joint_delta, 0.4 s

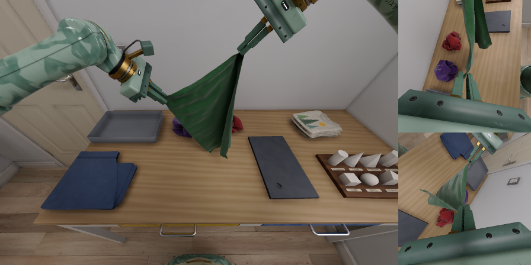R joints 110 37 -69 82 139 -99 -67, 556 -118 494, 24 58 -78, 43 66 62, 2. L joints 96 45 -74 103 119 -81 -15, 535 117 356, 29 -52 -80, -94 0 -34, 9. Torso joints 341. Base. Head 0 46. Camera 146 0 598, 70 0 -72, 0 -100 0

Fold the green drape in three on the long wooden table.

R499529474543434574615498 L561475479483473442553496 B500500500
